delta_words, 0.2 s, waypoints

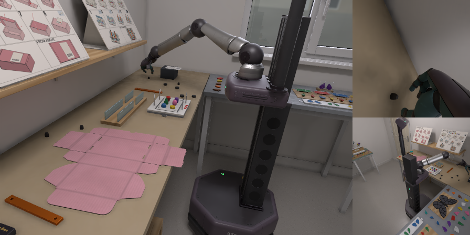R -167 461 1761, 24 79 56, -92 0 39, 24, tips 15 19 125, 15 74 126, 6 43 74, -10 40 66, -21 39 59. Base. Camera 1294, 3 42 91, 100 -7 0

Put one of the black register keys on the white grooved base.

R down 7 tipaway 0 close 6t500506500i500493500m500500500r500500500l500500500 B500500500
